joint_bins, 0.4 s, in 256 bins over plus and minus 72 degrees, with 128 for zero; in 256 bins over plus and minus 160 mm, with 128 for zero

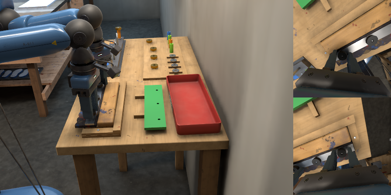R joints -32 26 67 0 -94 -157, 513 54 49, -1 0 -100, 16 -99 0, 35. L joints 1 2 100 0 -102 157, 450 224 47, 0 1 -100, -36 -93 0, 35. Torso joints 797. Base. Camera 927 -585 492, -31 82 -48, 94 33 -4

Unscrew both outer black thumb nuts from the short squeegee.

128 128 129 128 128 193 95 128 128 129 128 128 63 94 128 128 128 128
